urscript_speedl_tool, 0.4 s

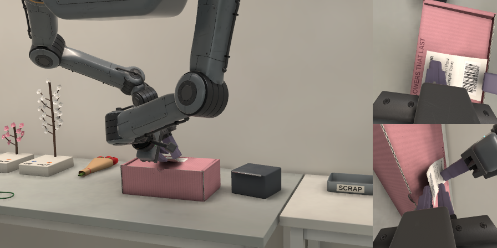R -85 355 1513, 33 52 79, 20 -85 48, 15. L -45 374 1598, 46 87 -20, -39 0 -92, 0. Base. Camera 486, -1 17 99, 100 3 0

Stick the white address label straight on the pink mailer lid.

speedl(in_tool([-0.095, 0.010, -0.108, -0.01, 0.00, 0.00]), a=5) # right
rq_move(99) # right
speedl(in_tool([0.012, 0.009, -0.020, 0.00, 0.00, 0.00]), a=5) # left
rq_move(255) # left
set_base([0.000, 0.000, 0.000])
